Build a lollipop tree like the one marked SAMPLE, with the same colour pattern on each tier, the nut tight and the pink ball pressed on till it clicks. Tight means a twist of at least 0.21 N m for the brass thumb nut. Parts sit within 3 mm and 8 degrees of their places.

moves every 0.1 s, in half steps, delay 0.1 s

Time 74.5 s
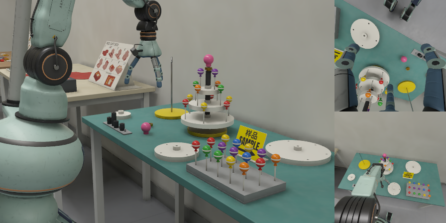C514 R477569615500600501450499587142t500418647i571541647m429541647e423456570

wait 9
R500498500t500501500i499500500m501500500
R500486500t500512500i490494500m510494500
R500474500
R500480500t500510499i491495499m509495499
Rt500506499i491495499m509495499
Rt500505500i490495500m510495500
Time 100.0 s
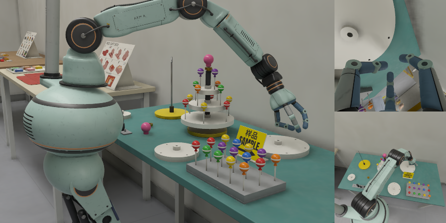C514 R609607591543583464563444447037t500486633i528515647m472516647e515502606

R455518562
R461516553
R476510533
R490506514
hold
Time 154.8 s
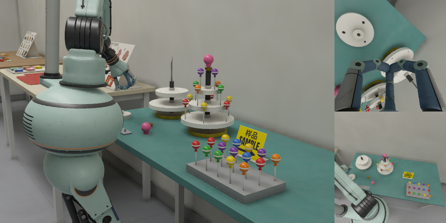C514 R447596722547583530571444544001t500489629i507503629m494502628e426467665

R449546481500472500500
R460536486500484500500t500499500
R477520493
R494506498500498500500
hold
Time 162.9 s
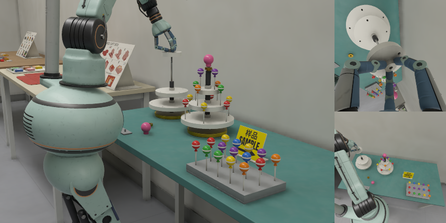C514 R497551728544589493588455483020t500483634i517507644m482507644e448462656

R500512500
R500510500
R500510500
R500510500
R500508500
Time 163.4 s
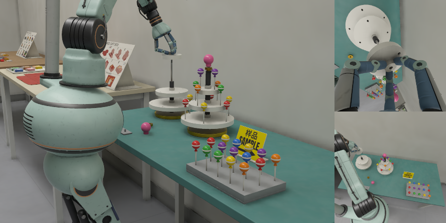C514 R497555728544589492588455483020t500483634i517507644m482507644e449463657

R500504500
hold
hold
R500506500
R500516500
R500522500
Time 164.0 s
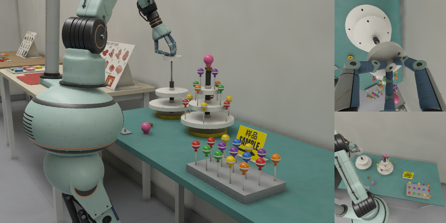C514 R497557728544589493588455483020t500483634i517507644m482507644e449463658

R500524500
R498528499
R498536501499498498500
R498552501497500495500
R499548502500500494500
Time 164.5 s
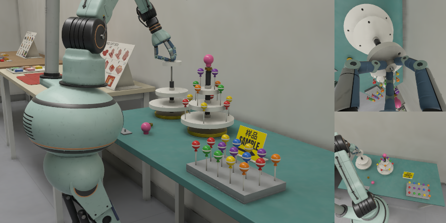C514 R497564728546589492587454484020t500483634i517508643m482508643e449466660

R498542499500498494500
R498542501499500496500t500503499
R498544501
R498542501
R498538499
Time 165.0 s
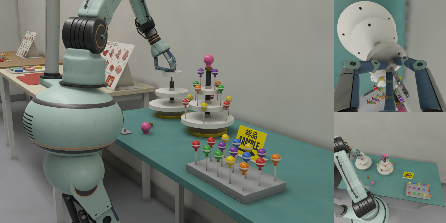C514 R497576728549587491585450484020t500484633i517508643m482508643e450472665

R498528499
R498518501
R498508501
R498504501
hold
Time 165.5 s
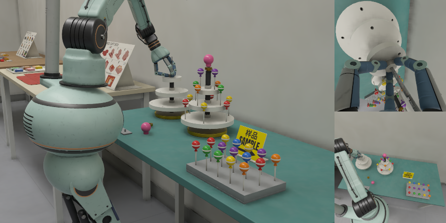C514 R497581728549587492585450484020t500484633i517508643m482508643e450475667

hold
hold
Rt500499500i509505498m491505499
Rt500499500i508505498m492505498
Rt500500501i508505497m492505497
Ri511507501m490506500
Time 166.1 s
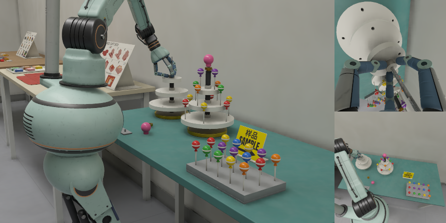C514 R497582729549587492585450484030t500483633i522511641m476512642e450475667

Rt500501500i506504504m495504504
Ri502502504m500502504
Ri499500503m502500503
hold
hold
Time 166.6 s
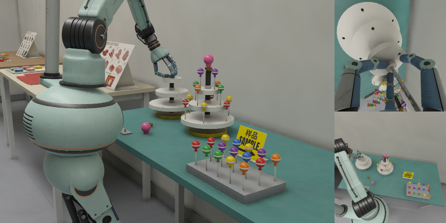C514 R496582729549587492585450484038t500484634i529516645m472516645e450475667

Ri499500501
hold
hold
R489486501
R478472504
R465458506m500500501
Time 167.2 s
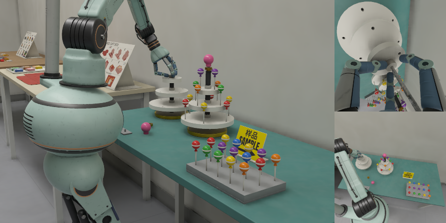C514 R496581729549587491585450484038t500484633i528516646m472516646e449474667

R454450507
R439446501500502500500
R424456488500504500500
R415484465500510500500
R411516443500516500500
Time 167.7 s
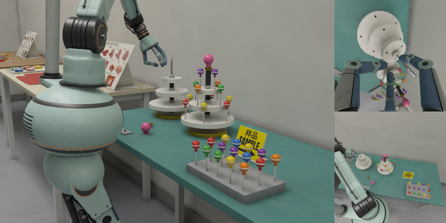C514 R481568728549587491585450483038t500484633i528516646m472516647e441466663

R416538432498520499500
R421550427498520501500
R428558427499520502500
R432560426499520502500
R435560425499520502500
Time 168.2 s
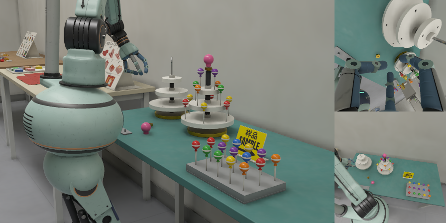C514 R459578710548586483580449469038t500484633i528516646m472516647e432462661

R433560424499520502500
R432558428499520502500
R435558429499520502500
R443550438499516502500
R452544444499512502500
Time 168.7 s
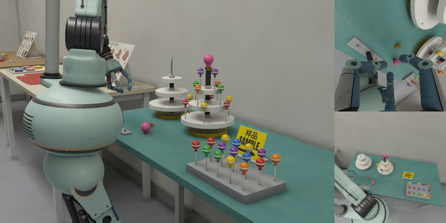C514 R440594689543586475573450454038t500484633i528516646m472516647e423465664

R461534455
R470526466
R482514482499502502500
hold
hold
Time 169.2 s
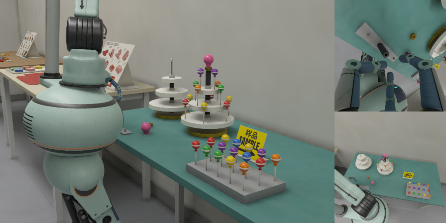C514 R431603678542587472571450450038t500484633i528516646m472516647e417468666

R502500501
hold
hold
hold
R500528500
R500556500498500499500
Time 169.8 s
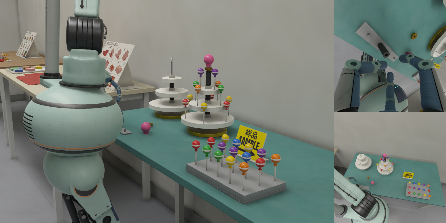C514 R431603678541587472571450450038t500484633i528516646m472516647e417468666

R500558500
R500546500
R501532498
R500518500
R499508502
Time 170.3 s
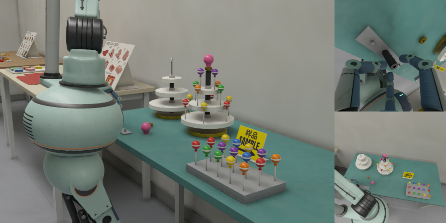C514 R431616678541586471571449450038t500484633i528516646m472516647e416479673

hold
hold
hold
Ri492495502m508496502
hold
Ri491495501m509495501
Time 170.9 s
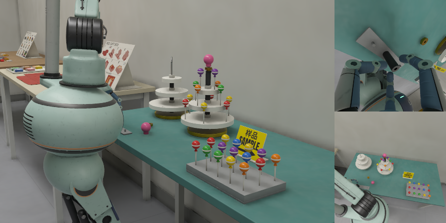C514 R431617678541586471571450450036t500484633i526515647m473515647e416480674

Ri488494499m512493499
Ri487493497m513493497
Ri487492496m513492496
Ri485492495m515492494
Ri486495495m515494494
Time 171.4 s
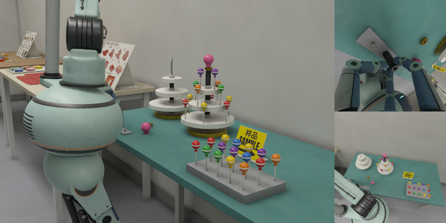C514 R431616678541586471571449450018t500484633i515507648m484507649e416480674

Rm515496495
hold
hold
R500486500
R502464501
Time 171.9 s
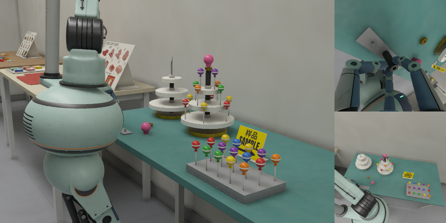C514 R431616678541586471571449450017t500484633i515506649m484506649e416480674

R510444507500498500500
R522430517500496500500
R542420533500492500500
R559416547498488499500
R570414554498484499500
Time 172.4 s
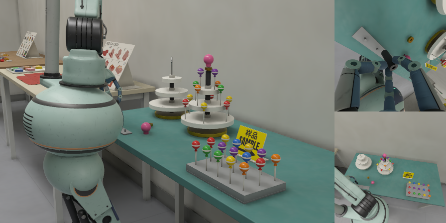C514 R436600682542587473573450453016t500484633i516504649m484505649e421467666

R573416557499482498500
R576414560499482498500
R576414560499484498500
R577416558501484498500
R577418558501484498500
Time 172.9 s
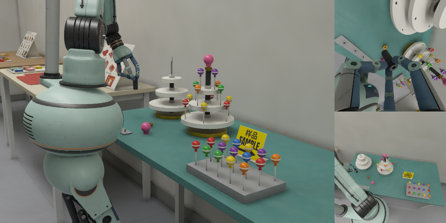C514 R456576698546586479579450465016t500484633i516504649m484504649e432457655

R578418560499482496500
R578418560499482496500
R577418558501484498500
R577422558501484498500
R574438555501486498500
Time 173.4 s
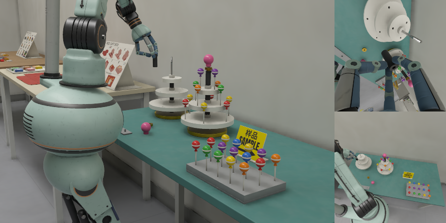C514 R478553715549586487583449478016t500484633i516504649m484504649e439454651

R566454551501490498500
R556470544
R544486534
R526496518501498498500
hold
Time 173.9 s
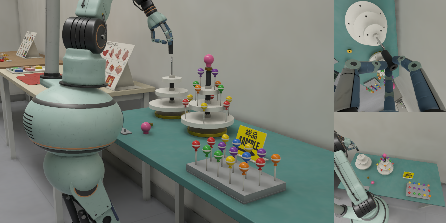C514 R495542728550586490584449484016t500484633i516504649m484505649e445459655

hold
hold
hold
R496502501
R492504500501502502500
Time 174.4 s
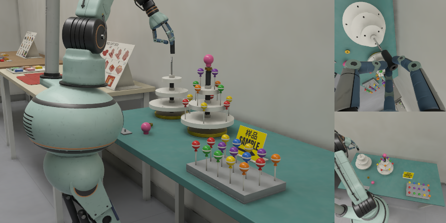C514 R496542729551586491584448485016t500484633i516504649m484505649e445459655

R494508498
R498510499
R500512500
R500512500
R500512500
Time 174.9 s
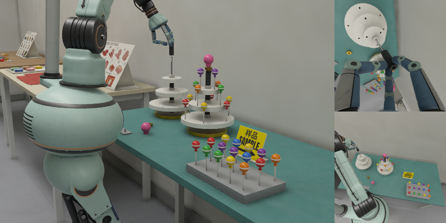C514 R495544729550586491585449484016t500484633i516504649m484504649e445460656

R500512500
R500512500
R500510500
R500510500
R500508500
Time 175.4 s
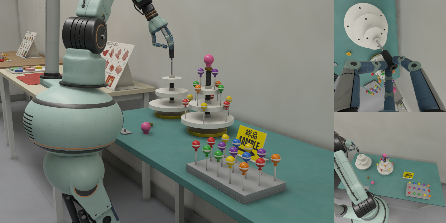C514 R495547729550586491585449484016t500484633i516504649m484505649e446461656

R500504500
hold
hold
R500508500499500502500
R502516501501500502500
R502520501501500502500
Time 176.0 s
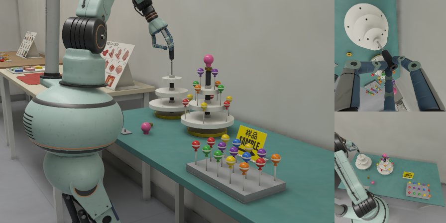C514 R494549729549586491585450484016t500484633i516504649m484505649e446461657

R500524500
R500528500
R500532500
R500536500
R500538500
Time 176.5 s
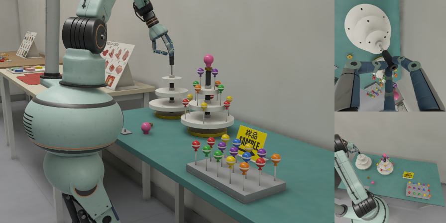C514 R495556729549587491585451484016t500484633i516504649m484505649e447463659

R500534500
R499526502
R498522501
R498524499
R499518502
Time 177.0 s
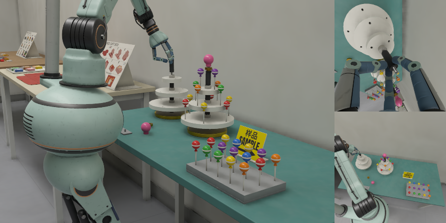C514 R495564729549587491585451484016t500484633i515504649m484505649e448467662

R499510502
hold
hold
hold
Ri510506500m490506500
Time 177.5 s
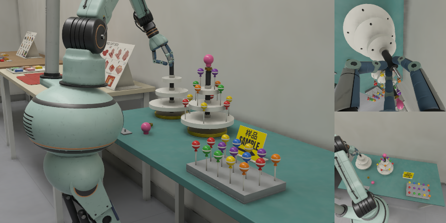C514 R495567729549587491585451484017t500484633i515505649m484505650e448468663

Ri508505499m492505499
R500500500i508505499m492505499
Ri510507499m491506499
Ri506506500m494506499
Ri504505500m497505499
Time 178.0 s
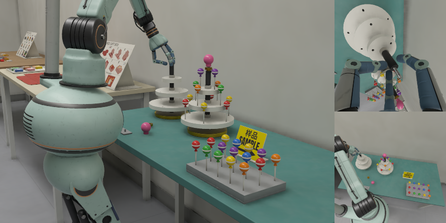C514 R495567729549587491585451484033t500484633i526512647m473512648e448468663

Ri501502499
Ri500501499m500501499
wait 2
R487486502t500489503i500501486m500501486
R474468505t500487499
R460452507i500500489m501500489
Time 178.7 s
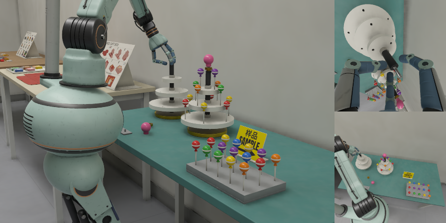C514 R494566729549587491586451484037t500482634i526515643m473515643e447467662

R450444508500496500500t500496501i503501502m497501502
R450452500501482498500t500503499i491494496m509494496
R455472491500464494500t500494500i498499498m502499498
R458494479498454491500t500498498i500500498m500500498
R461512470495450490500t500499499i503502500m497502500
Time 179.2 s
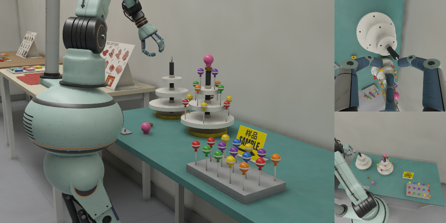C514 R481554729551586499586449496036t500472634i522512632m478512632e440458655

R467528463488448490500
R474538459484448489500
R483544458482450491500
R488548457481452492500
R494550457483452493500
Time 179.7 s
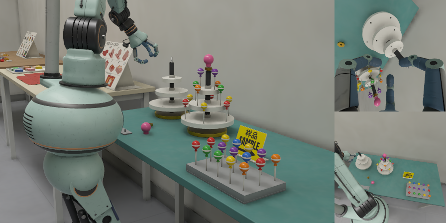C514 R474562720556581517571443542042t500471633i525514632m475514632e436451647

R499550460483450495500
R501550463482448497500
R500550465482448499500
R500548465483450501500
R500548465481450501500
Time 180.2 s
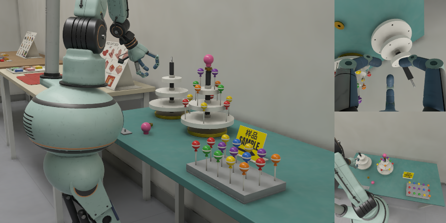C514 R473576709549582529538450578042t500471633i525514632m475514632e439451646

R500548465480450503500
R502546465480450503500
R502546463479450502500
R502546463479450502500
R502544465481450501500
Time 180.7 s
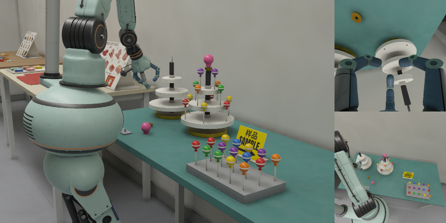C514 R473589700533589533496467594042t500471633i525514632m475514632e447453647

R501544467483448501500
R501546467482448503500
R501546463480450503500
R501546463480452503500
R501548461478452504500
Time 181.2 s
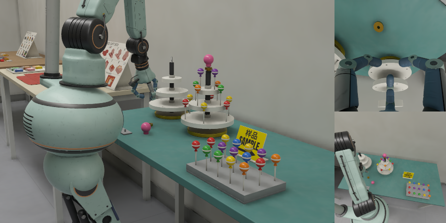C514 R473602690516595528451483586042t500471633i525514632m475514632e457459650

R503550461476452505500
R504548464474454509500
R501546467472456511500
R500540471474464511500
R501524482485480508500
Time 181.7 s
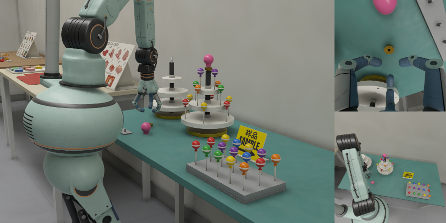C514 R473615679501600509419495558042t500471633i525514632m475514632e465469655

R502506494494494505500
hold
hold
hold
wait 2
R501528502501498498500
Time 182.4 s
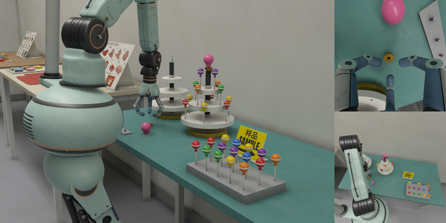C514 R473618677496600502414496551042t500471633i525514632m475514632e467472656

R503554503
R501554502
R500540500
R500526500
R500514500
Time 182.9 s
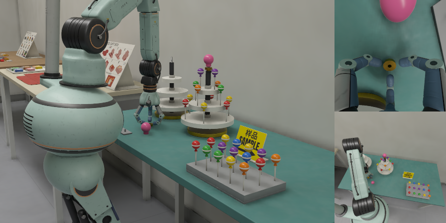C514 R473629677497600502413497550042t500471633i525514632m475514632e470481662

R500506500
hold
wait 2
Rt500506500i496498500m504498500
hold
Rt500505500m504498500
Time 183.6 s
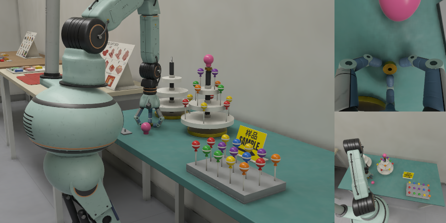C514 R473631677497600502413497550040t500473633i524514632m476514632e471483662

Rt500503500i496498500m504498500
Ri496498500m504498500
Rt500503500i496498500m504498500
Rt500503500i496498500m504498500
Rt500499500i500499500m500499500
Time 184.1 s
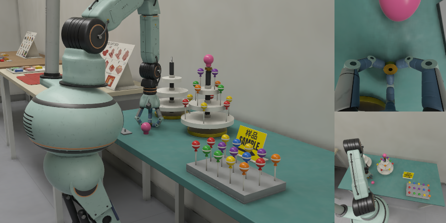C514 R473631677497600502413497550027t500479633i518511632m482511633e471483662

Rt500501498i496498498m504498498
Rt500504496i493496495m507496495
Rt500506496i491495494m509495494
Ri492496495
Rt500505498
hold
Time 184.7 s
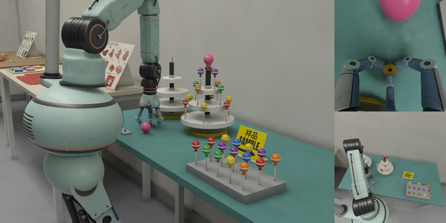C514 R473631677497600502413497550024t500480631i517509631m483510632e471483662

hold
R500482500
R502464501499496502500
R504446507497486503500
R510430522497476503500
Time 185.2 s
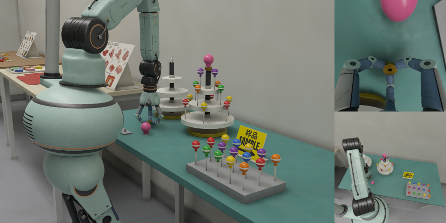C514 R473627677497600502413496549024t500480632i517509631m483510632e470480661

R520416539498468501500
R525408551498464501500
R530402561498462501500
R533400566498460501500
R533400566499458502500
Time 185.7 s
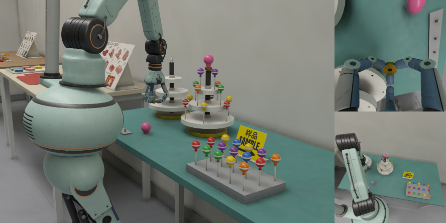C514 R479603689495600499402496521024t500480632i517509631m483510632e464465653

R532398568499458502500
R533400566499458502500
R533402566500458500500
R532404568502460501500
R532408568502462501500
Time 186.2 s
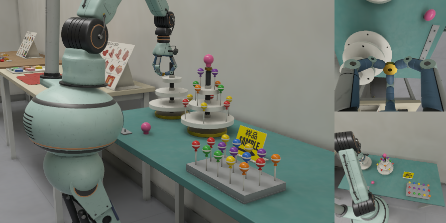C514 R487575707495600496402495480024t500480632i517509631m483510632e460459649

R532424568502466501500
R529442565504468499500
R525466557504474499500
R522484546502480499500
R513494527502490499500
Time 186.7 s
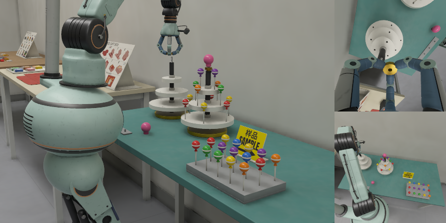C514 R495556725496600498413496450024t500480632i517509631m483510632e461464654

hold
R500500500
hold
hold
R501504504
